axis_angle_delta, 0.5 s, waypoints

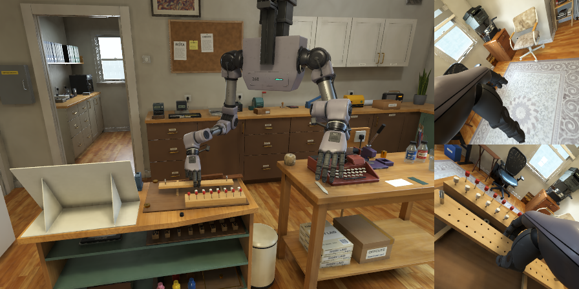R 395 -234 907, 0 0 -100, 81 59 0, 38, tips 15 20 124, 23 73 125, 5 73 125, -12 41 58, -27 39 53. L 488 351 1126, 0 0 -100, -100 0 0, 96, tips 15 12 123, 26 -105 124, 5 -106 125, -16 -106 122, -40 -102 103. Base. Camera 1371 437 1478, -83 -47 -30, -49 87 -1

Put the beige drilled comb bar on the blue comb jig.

right position: 1.7 -9.7 5.4; rotation: 0.22 0.14 -0.97 1.2; gripper: 2.3; thumb: 0.3 2.9 -0.8; index: -0.1 -1.5 -0.4; middle: 0.0 -1.5 -0.4; ring: 0.0 0.0 -0.1; little: 0.0 0.1 -0.2
left position: 0.0 0.0 0.0
base: 0.0 0.0 0.0
